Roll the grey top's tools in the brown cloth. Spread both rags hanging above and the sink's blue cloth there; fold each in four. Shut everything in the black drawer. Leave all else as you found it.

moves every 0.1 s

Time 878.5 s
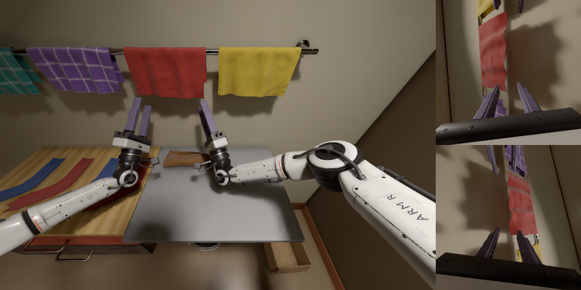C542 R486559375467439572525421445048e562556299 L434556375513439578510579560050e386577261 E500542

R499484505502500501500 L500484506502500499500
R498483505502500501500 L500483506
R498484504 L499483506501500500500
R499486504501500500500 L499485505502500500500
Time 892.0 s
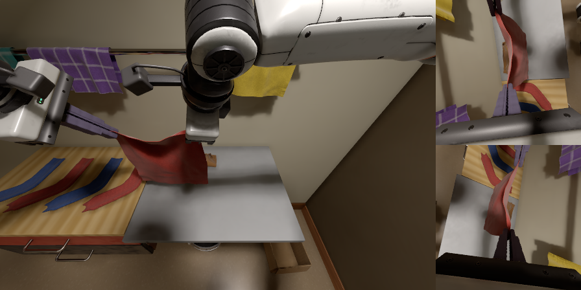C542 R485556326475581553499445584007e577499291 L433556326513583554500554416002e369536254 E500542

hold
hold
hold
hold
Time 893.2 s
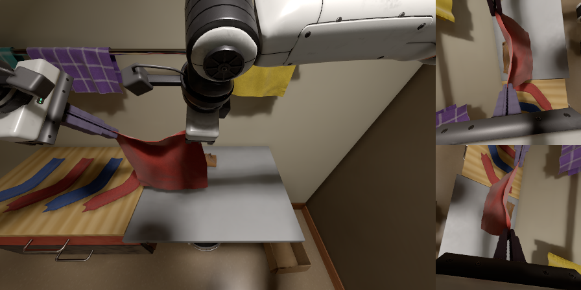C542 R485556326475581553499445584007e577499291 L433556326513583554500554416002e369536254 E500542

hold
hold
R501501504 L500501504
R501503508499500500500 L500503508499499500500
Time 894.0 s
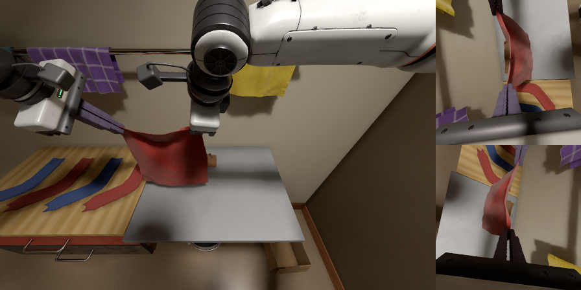C542 R486559335476583550499448585007e577503293 L433558334513585551501552414002e371536258 E500542

R502507520499500500500 L500506520499500500500
R502507520499500500500 L500506520499500500500
R501506520498500501500e498505503 L499505521499500500500
R501506520 L499505521498500500500
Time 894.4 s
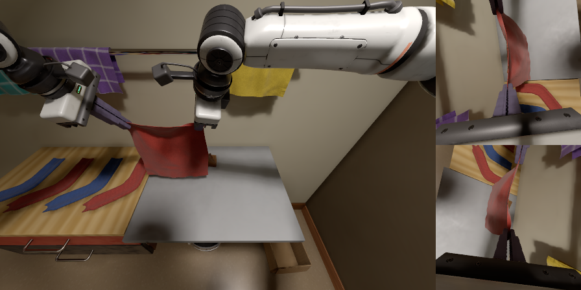C542 R486562344475584548499450587007e576506294 L433561343514586550501550413002e374538264 E500542

R501506520499500500500 L500506520
R501507520499500500500 L500506520499500500500
R501507520498500500500 L499505520499500500500
R502507519 L499506518499499500500
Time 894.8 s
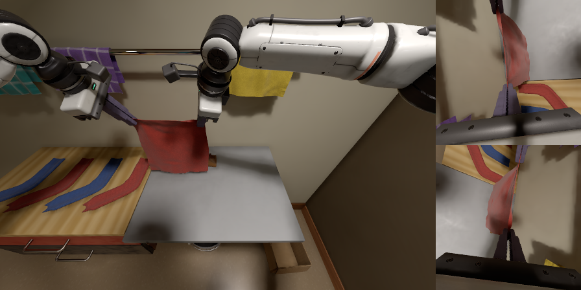C542 R487565352475585546499452588007e574510296 L433563351514587547501548412002e378539270 E500542

R501509510499500500500 L500509509499499500500
R500512498499500500500 L500512499498500500500
R500514490499501500500 L500514491
R501516487499501500500 L500516486499500500500
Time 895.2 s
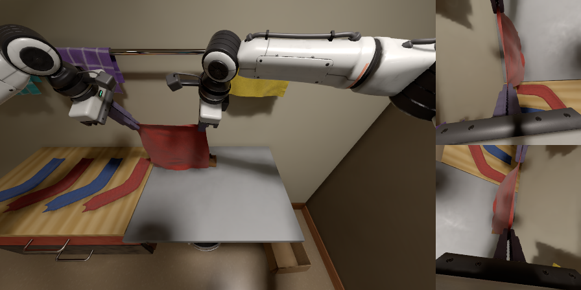C542 R487571351476586544500454589007e574513297 L433570351513588546501546411002e378540270 E500542

R500516486499500500500 L500516484498500500500
R500516485498500500500e503502500 L500516485
R501517485e502501500 L500517486498500499500
R500516485498500499500 L500517485498501499500
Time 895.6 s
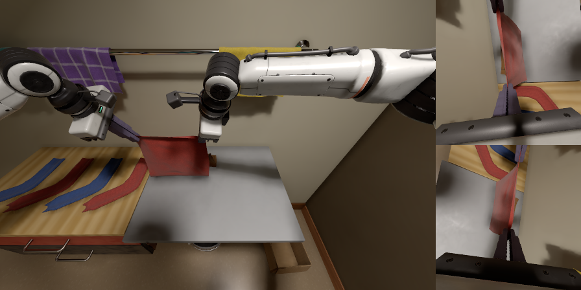C542 R487578345476587543500456590007e576514297 L433577345514589544502544410002e375543265 E500542

R500516485 L501516485498501500500
R500517485498500500500 L500517485498500500500
R500517486498500500500 L500516485498500500500
R500516486 L500516485498500499500
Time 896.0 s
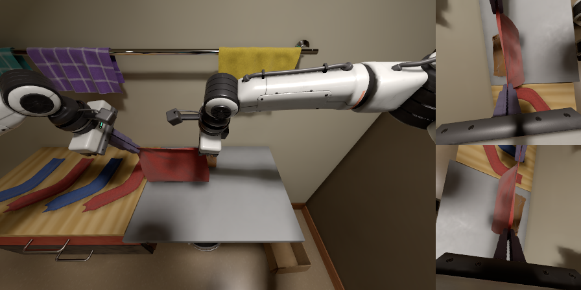C542 R487585339476588540500458591007e576516298 L433583339514590542501542409002e372544260 E500542

R500516485499500500500 L500517485498500499500
R501516485498500500500 L500517486498500500500
R501516485498500499500 L500517485498500500500
R500516485498500499500 L500516485
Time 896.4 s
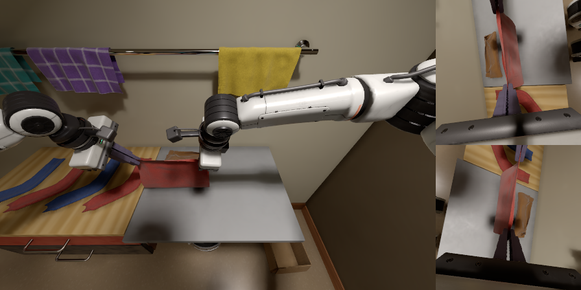C542 R487592333477589539499460592007e577519298 L433591332515591539502540408002e370545254 E500542

R500516485 L500516485498500500500
R500517485498500500500e498504501 L501516486
R500517486498500500500 L500516486498500500500
R500515486498500500500 L500517485498501499500
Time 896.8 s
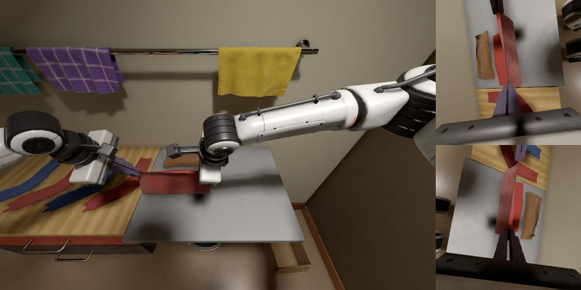C542 R487599326477590537499462593007e576521299 L433598326515592537502538407002e368545250 E500542

R500516484497500500500 L500517484497501499500
R500516484497500499500 L500516484497500500500
R500516484497500499500 L500516485497500500500
R500516485497500500500 L500516485497500499500
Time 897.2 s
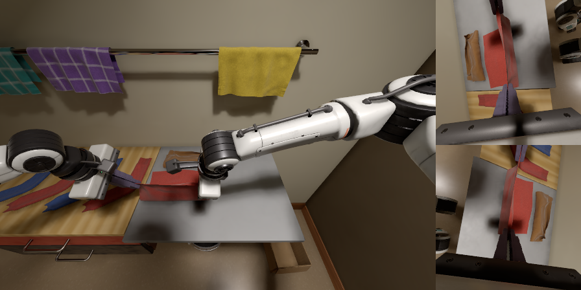C542 R487606319478592533499466594007e575525300 L433605319516593534501534406002e367545246 E500542

R501516485497500500500 L500516484496500500500
R500515485497500500500 L500516484497500500500
R500516484497500499500 L500517484497500500500
R500516484497500499500 L500516485497500499500
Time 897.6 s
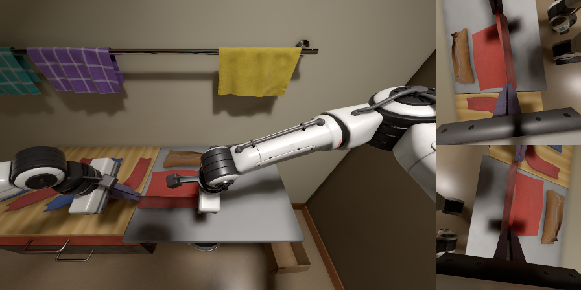C542 R487614311479594528499471596007e574529300 L433613311516594529501529404002e366545242 E500542

R500516485497500500500 L500516485497500499500
R500516484497500500500e496507501 L500516484497500500500
R500515484497500500500 L500516484496500500500
R500515485497500500500 L500516485496500500500
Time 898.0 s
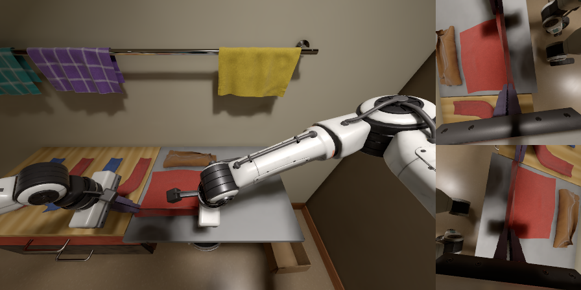C542 R487621305479595524499476597007e572533301 L433621304517596524502524403002e365545240 E500542

R501515485497500499500 L501516484497501500500
R501514484 L500515483498501500500
R500512484499500500500 L500513484
R500510485 L500511486498500500500
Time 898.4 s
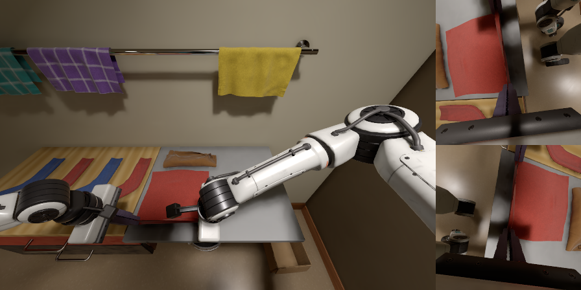C542 R487627298479595521499478598007e571537301 L433627297517596522501522402002e365545237 E500542

R500508489499500500500 L500508489
R500506492499500500500 L500506492
R500504495 L500503495
hold
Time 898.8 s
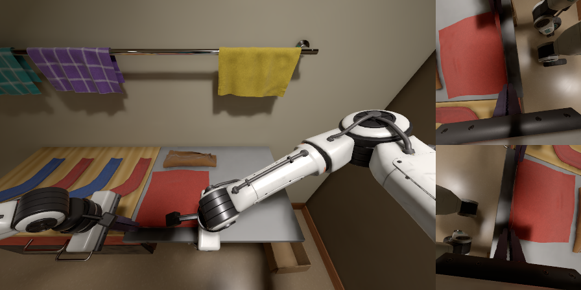C542 R487629295479596521499479598007e570540301 L433629294517596521501521402002e364544236 E500542

hold
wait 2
R500499499499500500503 L500500499500500499510
R500499499499500500510 L500500499499500499515
R500500499 L500500498
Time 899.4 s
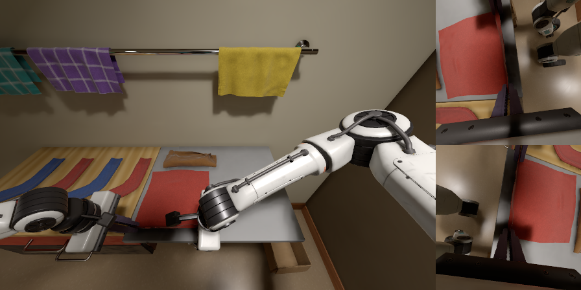C542 R487629294479596520499480598007e570540301 L433629294518596520501520402006e364544235 E500542

R500500498499500500519 L500500498499500500519
L500500498
R500499498499500500524 L500500498499500500505
R500497498498500500500 L500498497498500500500
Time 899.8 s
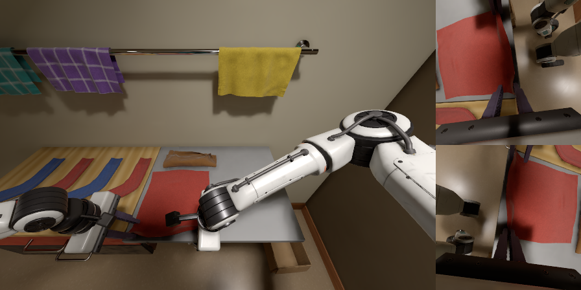C542 R488629293479596518499482598015e570540301 L433629293518597518501518402030e364544235 E500542

R501495497497500500529 L500495498497500500505
R501495497497500500500 L500495498497500500500
R501495498496500500500 L500495498497500500500
R501492500495500500500 L500492499496500500500
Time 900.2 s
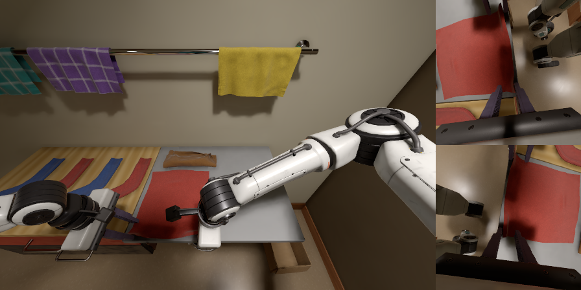C542 R488626292479597512499487599036e571539301 L433626292518597513501513401035e364544236 E500542

R501489501494500500500 L500489501494500500500
R501488502494500500500e504491500 L500489502494500500500
R501489503494500500500 L500489502494500500500
R501488502494500500500 L500488502494500500500
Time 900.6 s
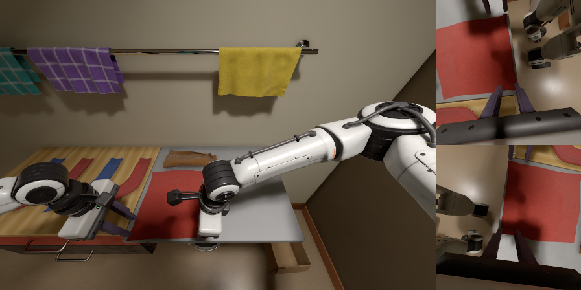C542 R488621293479598503499496600036e574535301 L433621292518598505501504400035e365545239 E500542

R501489502495500500500 L501488502494500500500
R500493501497500500500 L501493501
hold
hold
hold
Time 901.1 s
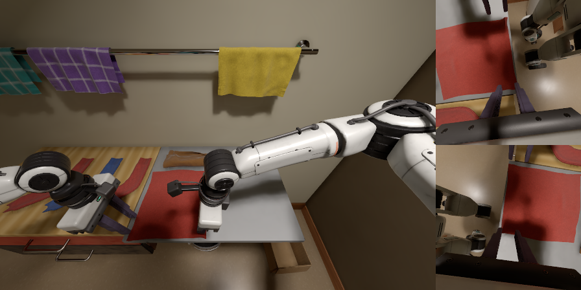C542 R488618293479598500499500600036e575534300 L433619293518598500501500400035e366546242 E500542

R500503499 L500503499
R500507499500500499500 L500506499500500501500
R500510498 L500509498
R500511498500500499500 L500512497499500501500
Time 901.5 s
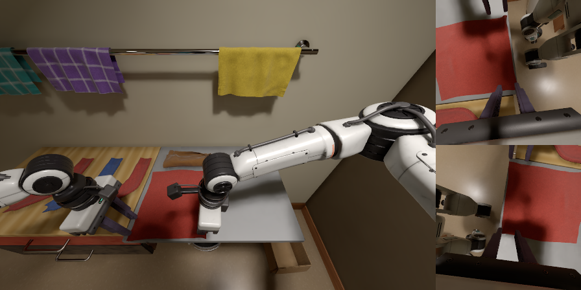C542 R488621293480598500499500600036e574536301 L433621292517599501501500400035e366547242 E500542

R500513497500500499500 L500514497e501501503
R500515497500500499500 L501514497500500501500
R500514497500500499500 L500513497501500502500
R500512498500500499500 L500512496
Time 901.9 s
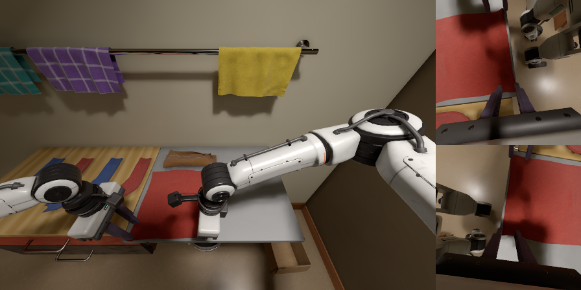C542 R489627292482598499499500600036e572539301 L434626291516599500501500400035e367548243 E500542

R500510498500500499500 L500509498500500501500
R500507498 L500507499
R500504499
R500501500 L500501500
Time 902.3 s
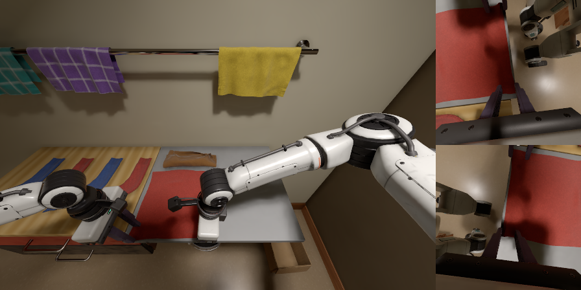C542 R489630291483598499499500600036e571541301 L433630290514599500501500400035e367549244 E500542

hold
hold
R500500500 L501501500
R500502500 L501502500
R500503500 L500503500
